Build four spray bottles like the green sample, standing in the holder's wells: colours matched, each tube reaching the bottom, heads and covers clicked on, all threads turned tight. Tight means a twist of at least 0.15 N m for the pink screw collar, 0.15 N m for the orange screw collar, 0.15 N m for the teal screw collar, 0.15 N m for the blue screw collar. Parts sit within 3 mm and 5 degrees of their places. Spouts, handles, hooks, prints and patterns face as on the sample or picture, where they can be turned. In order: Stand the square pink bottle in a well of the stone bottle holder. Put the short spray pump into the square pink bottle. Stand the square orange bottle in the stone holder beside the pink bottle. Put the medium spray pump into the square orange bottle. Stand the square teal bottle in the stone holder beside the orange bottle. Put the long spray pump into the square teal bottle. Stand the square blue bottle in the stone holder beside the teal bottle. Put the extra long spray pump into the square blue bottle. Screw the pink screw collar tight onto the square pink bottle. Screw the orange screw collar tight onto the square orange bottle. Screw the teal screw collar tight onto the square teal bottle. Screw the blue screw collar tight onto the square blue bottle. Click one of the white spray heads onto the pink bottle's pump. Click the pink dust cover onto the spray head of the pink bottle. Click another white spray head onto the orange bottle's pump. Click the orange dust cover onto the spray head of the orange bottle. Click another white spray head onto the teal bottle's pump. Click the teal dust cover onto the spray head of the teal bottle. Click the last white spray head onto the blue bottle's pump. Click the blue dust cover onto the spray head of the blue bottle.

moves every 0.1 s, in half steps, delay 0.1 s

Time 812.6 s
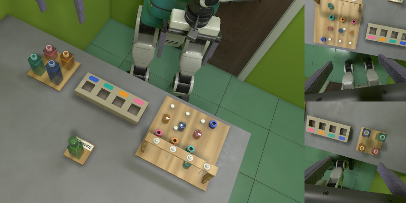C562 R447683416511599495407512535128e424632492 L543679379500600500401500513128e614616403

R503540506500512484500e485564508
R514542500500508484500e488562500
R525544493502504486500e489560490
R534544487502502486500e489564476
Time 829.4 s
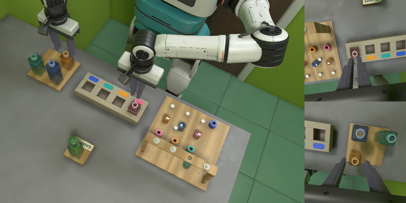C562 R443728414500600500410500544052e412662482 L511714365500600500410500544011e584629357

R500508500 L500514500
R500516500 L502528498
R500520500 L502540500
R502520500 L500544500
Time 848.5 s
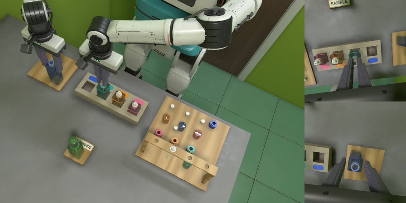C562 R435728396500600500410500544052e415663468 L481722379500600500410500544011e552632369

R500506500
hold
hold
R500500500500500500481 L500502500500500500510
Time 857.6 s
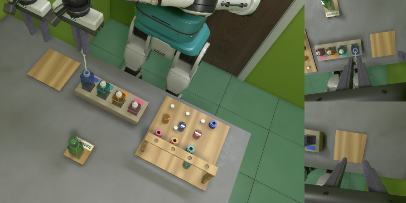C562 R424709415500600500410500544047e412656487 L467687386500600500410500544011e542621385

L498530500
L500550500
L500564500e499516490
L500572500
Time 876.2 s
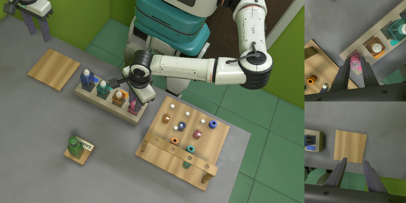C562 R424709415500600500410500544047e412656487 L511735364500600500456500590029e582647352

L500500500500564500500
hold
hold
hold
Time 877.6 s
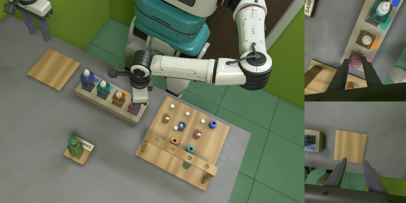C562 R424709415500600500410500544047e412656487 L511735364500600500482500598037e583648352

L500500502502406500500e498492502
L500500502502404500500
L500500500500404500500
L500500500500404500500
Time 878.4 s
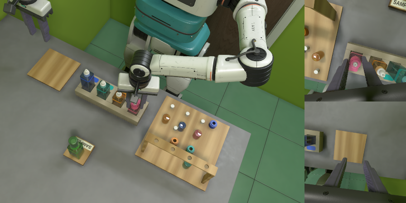C562 R424709415500600500410500544047e412656487 L511735365500600500401500486037e582644353

L500500500500404500500e495486503
L500500500502404500500
L500500500502426500500
L500500498500466500500
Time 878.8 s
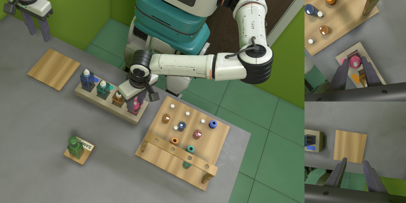C562 R424709415500600500410500544047e412656487 L511735365500600500429500429037e581642353

hold
hold
L500500500500500500485
hold
hold
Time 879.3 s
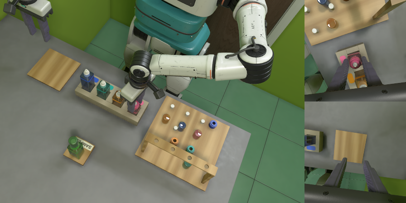C562 R424709415500600500410500544047e412656487 L511735364500600500441500419037e581642353

hold
hold
hold
L500500500500522500500
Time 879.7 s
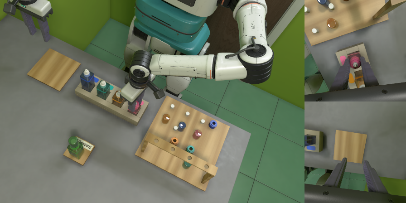C562 R424709415500600500410500544047e412656487 L511735364500600500441500419029e581642353

L500500502500562500491
L500500502500590500500
L500500500500598500500e502506498
L500500500500598500500
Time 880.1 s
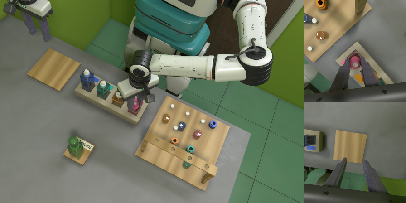C562 R424709415500600500410500544047e412656487 L511735364500600500406500466029e581644353

L500500500500598500500
L500500500500598500500
L500500500500598500500
L500500500500600500500e500502500
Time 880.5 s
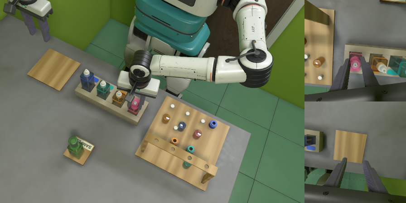C562 R424709415500600500410500544047e412656487 L511735365500600500408500538029e582646352

L500500500500600500500
L500500502500602500500
L500500500500602500500
L500500500500580500500
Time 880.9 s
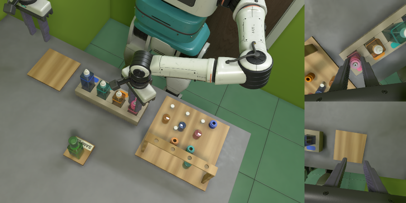C562 R424709415500600500410500544047e412656487 L511735365500600500449500586030e582647352

L500500500500540500500
hold
hold
L500500500500494500500
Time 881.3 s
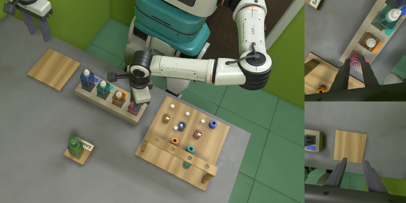C562 R424709415500600500410500544047e412656487 L511735364500600500473500596029e582648352

L500500500500488500510
L500500500500490500508
hold
hold
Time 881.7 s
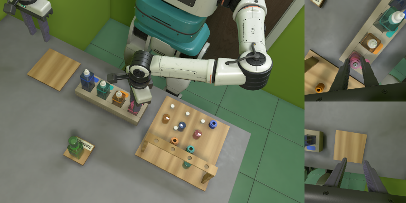C562 R424709415500600500410500544047e412656487 L511735364500600500468500595035e582648352

L500498500
L502488500
L502472498e504478503
L509454493500498500500
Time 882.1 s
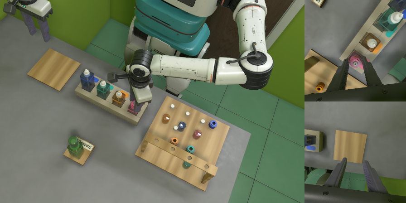C562 R424709415500600500410500544047e412656487 L511732364500600500468500595037e583646352

L520446487500490500500
L536462475500464500500
L545484468500436500500
L554504461500414498500
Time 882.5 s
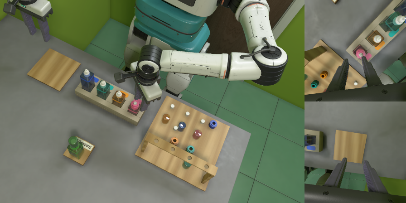C562 R424709415500600500410500544047e412656487 L517724360499600500450500587037e589642352

L556516459500402498500e552498501
L558526459500396500500e550500503
L556530459500394500505
L556532459500394500500
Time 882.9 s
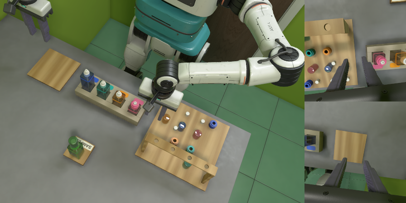C562 R424709415500600500410500544047e412656487 L531729350500600500402500519037e603642353

L554534461500394500500
L554534461500396500500e540514505
L552534463500396500500e535508507
L545532468500394500500
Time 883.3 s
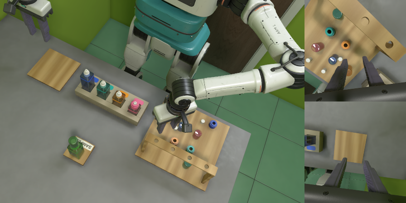C562 R424709415500600500410500544047e412656487 L541736343500600500413500451042e611645353

L536528473500394500500
L529526480500396498500
L520522487500400500500e504506501
L509518491500422500500e502500500
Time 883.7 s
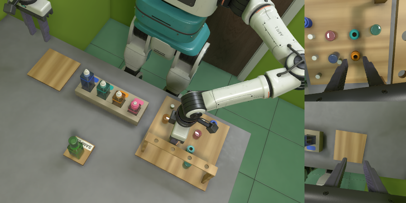C562 R424709415500600500410500544047e412656487 L548742337500600500474500403042e616647354

L505512497500446500500
L500506500500472500500
hold
hold
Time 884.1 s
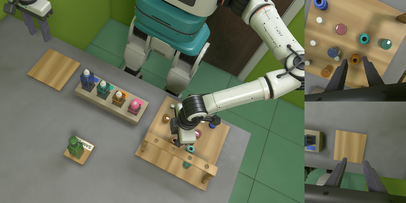C562 R424709415500600500410500544047e412656487 L549744336500600500508500400042e617648354

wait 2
L500514500
L500528500
L500532500
L500524500500500500480
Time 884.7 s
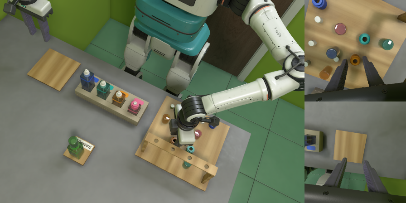C562 R424709415500600500410500544047e412656487 L549747336500600500508500400042e616649354

L500514500
hold
hold
hold
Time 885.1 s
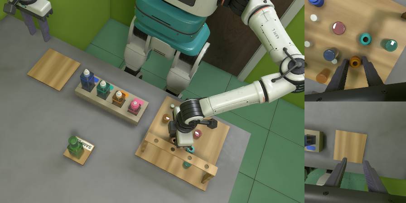C562 R424709415500600500410500544047e412656487 L549751336500600500508500400029e615651353

hold
L500496500
L498486502500496500490
L491472507500486500500
L471454518500458500500
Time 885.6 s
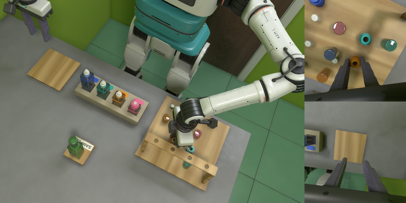C562 R424709415500600500410500544047e412656487 L549748337500600500511500401029e615649354

L449442531500430500500e466468495
L435440544500410498500e450460495
L427442549500400500500e440462496
L424444550500398500500e437462500
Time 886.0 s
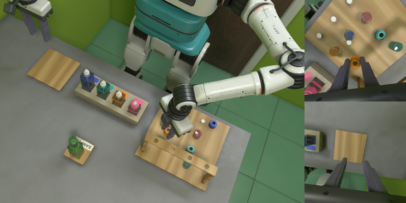C562 R424710415500600500410500544047e412656487 L537736344500600500562500421029e606642353

L425444548502396500500e433460503
L423448550502394500500
L420452552500396500500
L418460553500396500500
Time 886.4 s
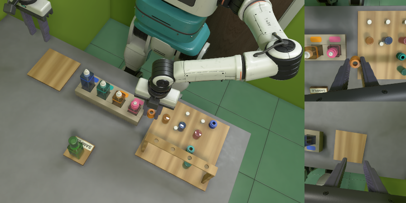C562 R424709415500600500410500544047e412656487 L522725354500600500598500479029e594635354

L416466555500396500500
L416472555500396502500e417466531
L420476552500400502500e422468536
L433490543500422500500
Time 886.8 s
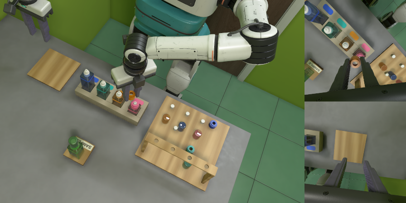C562 R424709415500600500410500544047e412656487 L502717368500600500579500562029e571626361

L449504533502450500500
L471516518502474502500
L489518507
L498512502
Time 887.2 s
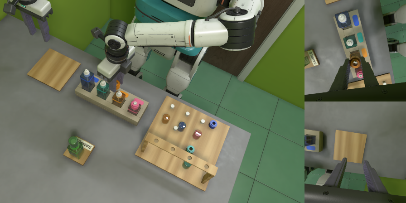C562 R424709415500600500410500544047e412656487 L493718374500600500554500584029e563626364

hold
hold
hold
hold
L514510490
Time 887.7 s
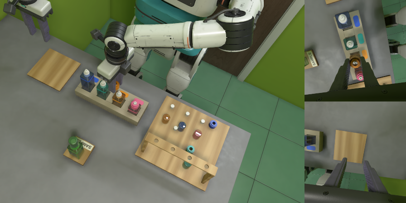C562 R424709415500600500410500544047e412656487 L493719374500600500554500584029e563627364

L527522481
L520530487
L507530495
L500526500
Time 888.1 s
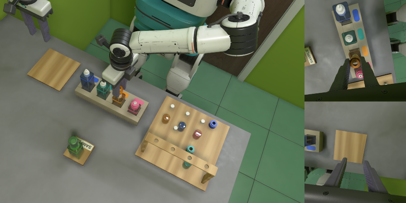C562 R424709415500600500410500544047e412656487 L496723371500600501554500584029e566628362

L500522500
L500516500
L500512500500508500500
L500508500500546500500
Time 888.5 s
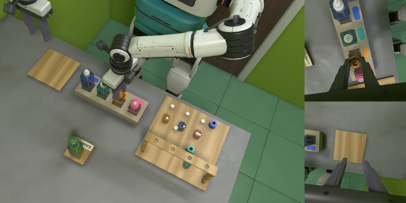C562 R424709415500600500410500544047e412656487 L496729371500600500555500584029e565631362

L498504500500586500500
L498502500500602500500
L498502500500606502500
L498502500500608502500
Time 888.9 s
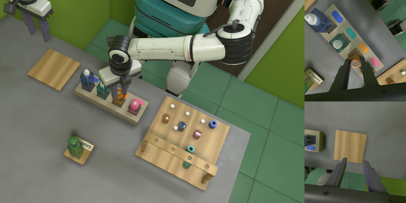C562 R424709415500600500410500544047e412656487 L496729371500600500590500544029e565634360

L498502500500608500500
L498502500500606500500
L498502500500606500500e503510496
L498502500500608502500
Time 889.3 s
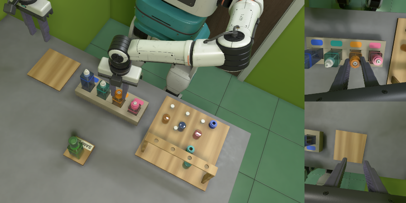C562 R424709415500600500410500544047e412656487 L496729371500600500594500465029e566639358

L498502500500608502500
L500502500500606500500
L500502500500606500500
L500502500500608500500
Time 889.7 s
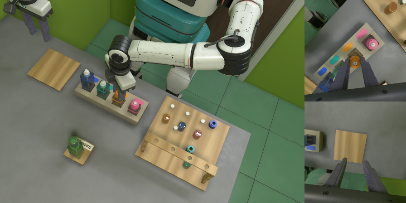C562 R424709415500600500410500544047e412656487 L496729372500600500530500405029e567643357

L500502500500608500500
L500502500500606500500e502506498
L500502500500606502500
L500502500500608502500
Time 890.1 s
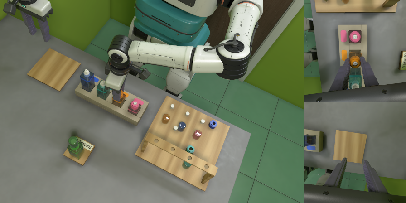C562 R424709415500600500410500544047e412656487 L496730372500600500460500408029e567644357

L500502500500608500500
L500502500498608500500
L500502500498608502500
L500500500500606502500
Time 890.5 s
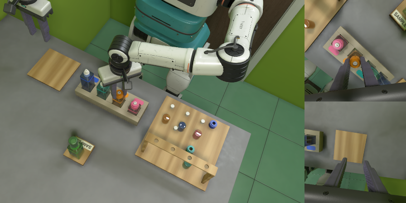C562 R424709415500600500410500544047e412656487 L496730372500600500403500477029e568648356

L500500498500606500500e500500500
L500502498500608500500
L500502498500608502500
L500502498500608502500
